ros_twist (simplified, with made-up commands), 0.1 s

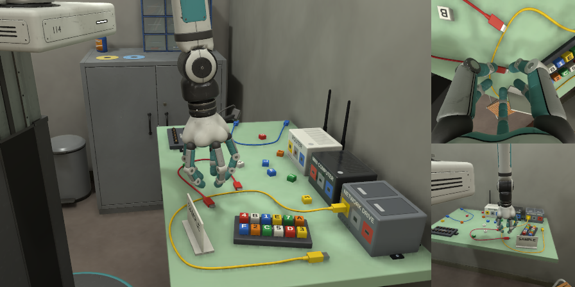R 481 -10 70, 13 0 -99, 7 -100 1, 45, tips 0 -30 147, 29 -9 146, 18 24 146, -18 25 147, -29 -10 147. Base. Camera 658 -753 472, -20 90 -39, 97 23 1

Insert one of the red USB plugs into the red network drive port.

twist: {linear: {x: -0.023, y: 0.005, z: -0.071}, angular: {x: -0.13, y: 0.19, z: 0.09}}
gripper: {position: 0.045}
thumb: {thumb_x: 0.000, thumb_y: 0.000, thumb_z: 0.000}
index: {index_x: 0.000, index_y: 0.000, index_z: 0.000}
middle: {middle_x: 0.000, middle_y: 0.000, middle_z: 0.000}
ring: {ring_x: 0.000, ring_y: 0.000, ring_z: 0.000}
little: {little_x: 0.000, little_y: 0.000, little_z: 0.000}
cmd_vel: {linear: {x: 0.000, y: 0.000}, angular: {z: 0.00}}
